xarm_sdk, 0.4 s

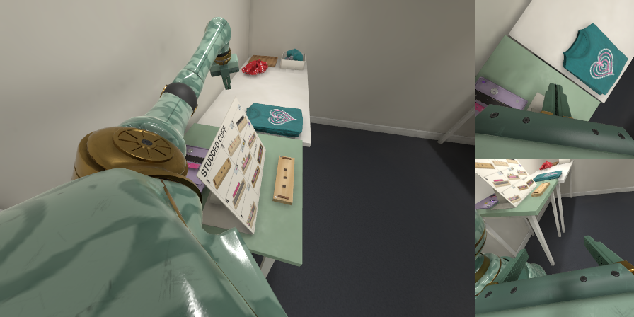R 276 -215 71, 42 81 -42, 89 -45 3, 110. L 447 746 271, 25 23 -94, 91 -39 15, 2. Base. Head 60 45. Camera 109 71 570, 35 62 -70, 87 -50 0
right.set_servo_cartesian([276.2, -214.9, 70.5, 175.7, -65.0, 67.3])
right.set_gripper_position(850)
left.set_servo_cartesian([446.7, 745.8, 271.0, 171.0, -17.8, 69.4])
left.set_gripper_position(18)
base.move(0.0, 0.0, 0.0)
head.move(60.1, 44.6)

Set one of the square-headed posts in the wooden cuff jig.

right.set_servo_cartesian([276.2, -215.1, 70.5, 175.7, -65.1, 67.3])
left.set_servo_cartesian([482.3, 720.4, 275.1, 170.8, -16.8, 69.8])
left.set_gripper_position(0)
